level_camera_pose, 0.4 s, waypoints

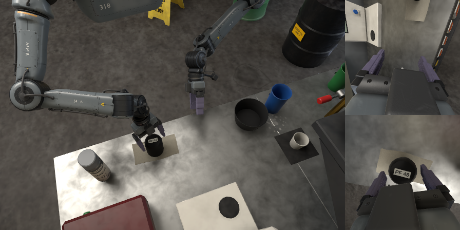R -112 930 402, 22 94 -27, -78 0 -63, 94. L 77 894 530, 2 70 -71, -19 70 68, 94. Base. Camera 1016, -3 87 49, 100 3 0
R472732350522594473422500437094 L519724383502570429481570568094 B500500500

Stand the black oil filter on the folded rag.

R468714356521594474422500437094
